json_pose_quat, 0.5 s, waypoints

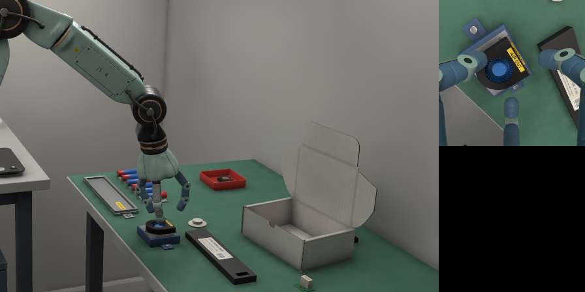R 385 -187 68, 20 -6 -98, 16 -98 9, 62, tips 0 -37 147, 33 19 147, -37 21 147. Base. Camera -679 -1294 683, 71 64 -29, 68 -73 7
{"arm": {"position": [0.385, -0.187, 0.068], "rotation": [0.036, 0.991, 0.084, 0.097], "gripper": 0.062, "thumb": [0.000, -0.037, 0.147], "index": [0.033, 0.019, 0.147], "middle": [-0.037, 0.021, 0.147]}, "base": [0.000, 0.000, 0.000]}

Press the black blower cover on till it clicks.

{"arm": {"position": [0.374, -0.182, 0.057], "rotation": [-0.010, 0.996, 0.088, -0.005], "gripper": 0.034, "thumb": [0.000, -0.024, 0.147], "index": [0.021, 0.012, 0.147], "middle": [-0.023, 0.013, 0.147]}}
